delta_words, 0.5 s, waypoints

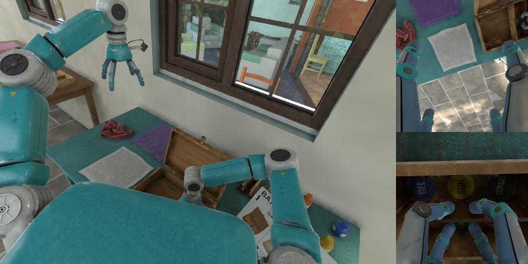R 38 757 431, 0 100 0, -99 0 -13, 32, tips 0 -23 123, 22 0 123, 0 23 123, -23 0 123. L -243 305 666, 0 100 0, 98 0 -20, 126, tips 0 73 123, 73 0 123, 0 -73 123, -73 0 123. Base. Camera 811, 6 61 79, 100 -10 0

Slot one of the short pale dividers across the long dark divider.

R right 1 up 36 tipaway 0 close 1t500500500i500500500m500500500r500500500 L right 0 B500500500
